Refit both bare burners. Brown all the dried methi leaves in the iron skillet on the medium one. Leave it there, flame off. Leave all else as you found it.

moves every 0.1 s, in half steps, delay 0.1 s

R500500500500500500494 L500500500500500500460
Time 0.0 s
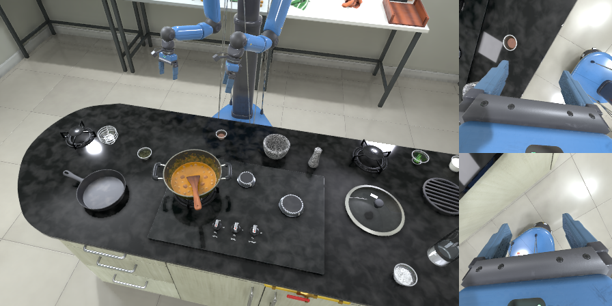C550 R415755609491597476419507558094e478712676 L499728549478594474487524596094e555704624

R485492493498502501500 L516494501497498499460
R466480482495502503500 L542486505493496500460
R444468471492504506500 L571480507488494501500
R424460460490504510500 L591474508484492501460
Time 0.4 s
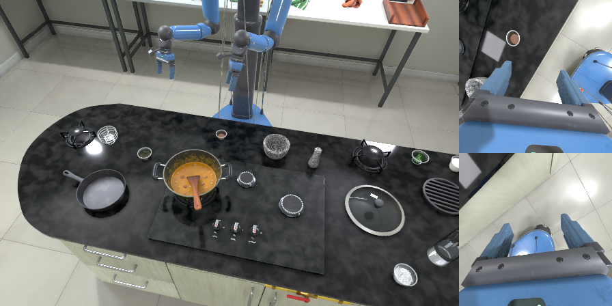C550 R410752606489596474420507559088e476712674 L505726550479593470485527595076e558706626

R416456456488504511500 L599472510481488501460
R413454455488504511500 L602474510483486500467
R413454455488504511500 L604474511483486497500
R412454453488504511500 L606474510482484495500
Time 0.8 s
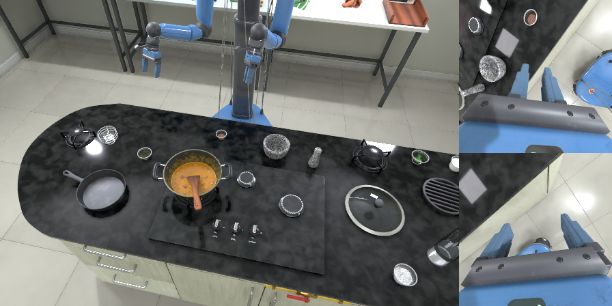C550 R392743596481592466421506561088e465712664 L527720552481588456477539589022e568710637

R412452453488502511500 L606476510482482495500
R413452455489502512500 L607476511482480495500
R413452455489502512500 L609476510483480492500
R413452455489502512500 L609478510483478492500
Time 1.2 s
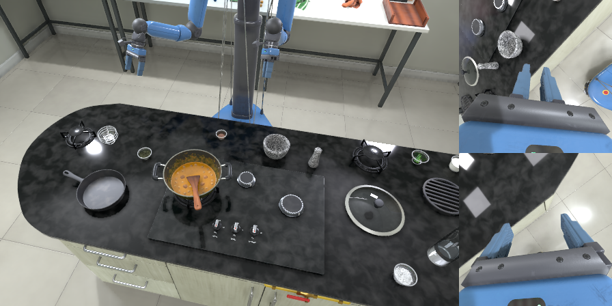C550 R372733586473587459422505562088e451709655 L551715555491582443467552579022e576712649

R413452455489502512500 L610478512482476491500
R413454455489500512500 L612478511483476490500
R413454455489500512500 L612478511485474489500
R413452455489500512500 L613480512487472487500
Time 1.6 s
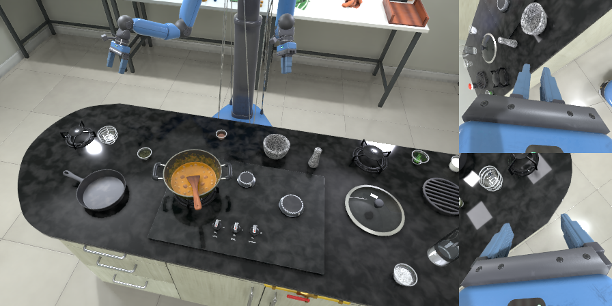C550 R351721575464580451422503562088e434701645 L578709557509573432457565563022e578712663

R413452455489500512500 L613482512485472486500
R415454457490500514500 L614482514487472485500
R429460464492502513500 L612482515489472484500
R446470471494502509500 L615484516489472484500
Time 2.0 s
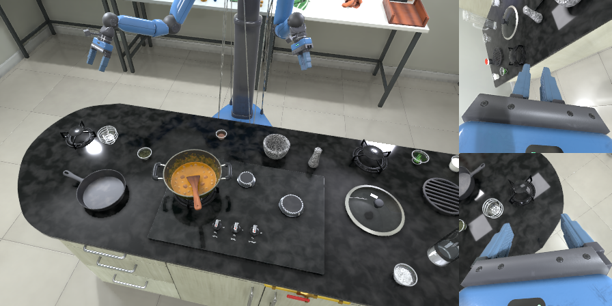C550 R334712566458573446422501562088e425694639 L599705560528565429453573550022e576711668

R469482483496500505500 L615488516489472484500
L615488516490472482500
R500498500 L615490516492472481500
L615492516494474480500
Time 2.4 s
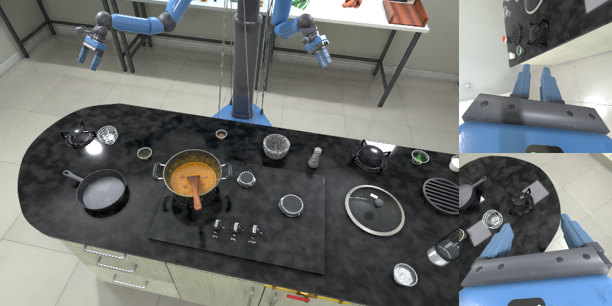C550 R329709563456571445422500562088e420689637 L624702564549555433455582534022e573711669

L615494519495474479500
L615498519495474479500
L612506518496476481500
L609514517498478479500
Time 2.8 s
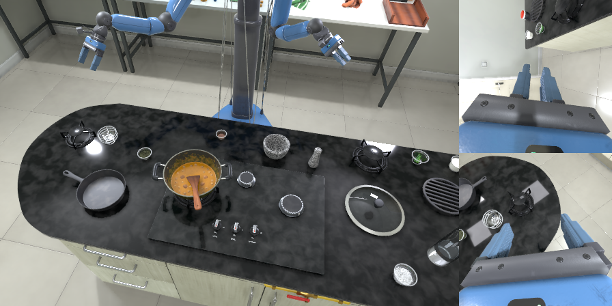C550 R329709563456571445422500562088e420690637 L648702568568544442462590523022e571712664

L592518514498482482500
L567520510498488487500
L541514506500494490500
L516506501
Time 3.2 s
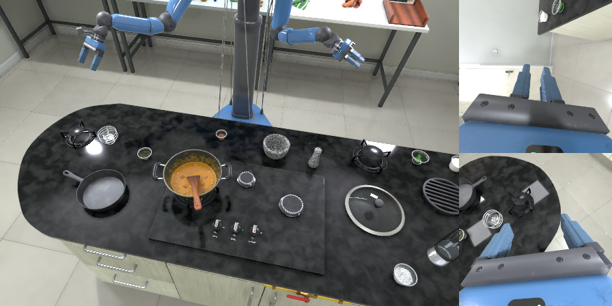C550 R329709563456571445422500562088e420690637 L666705571579535450470594518022e573712660

L503502501500498500500
hold
hold
B501500500
B505500499
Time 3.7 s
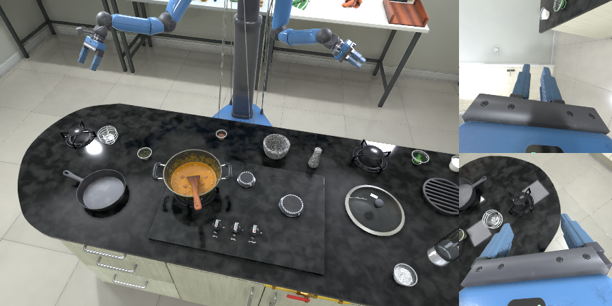C550 R329709563456571445422500562088e420690637 L667706572580534451471594518022e573712659

B510500499
B515501498
B520501497
B524501496
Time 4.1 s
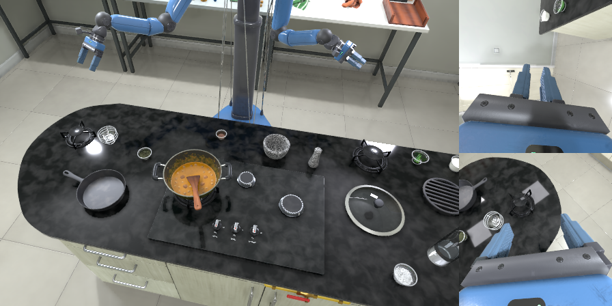C550 R328709561456571445422500563088e419690633 L666706568580534450471594518022e573712656

B528501496
B531501496
B533501496
B535501495
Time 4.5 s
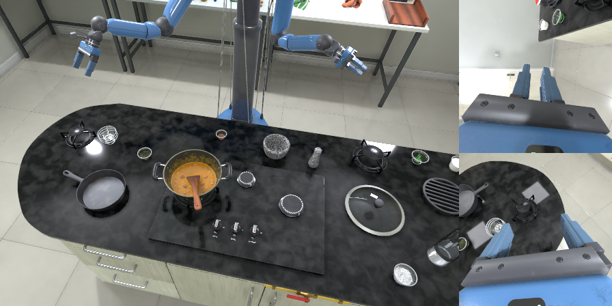C550 R325709550455571445423500564088e417690623 L664706554579534449471594518022e571712643

B537502495
B538502495
B539501495
B538501494
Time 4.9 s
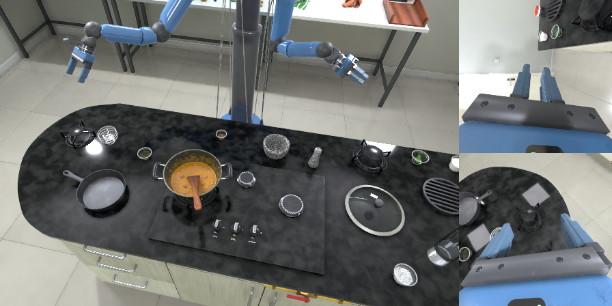C550 R321709536454571446424500565088e414690604 L659706533578534448471594519022e568712622

B537501494
B535501495
B532501496
B529501496
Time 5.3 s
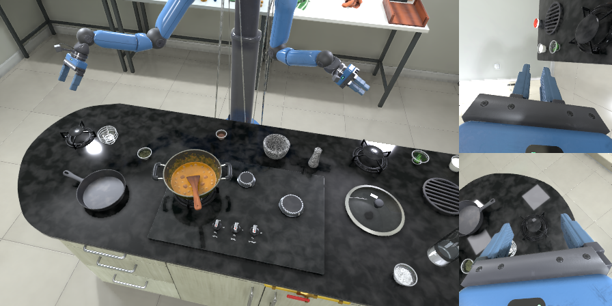C550 R317709524453571447425500566088e412690594 L655706517577534447472594519022e566712609

B526501496
B523501497
B519501498
B514501498
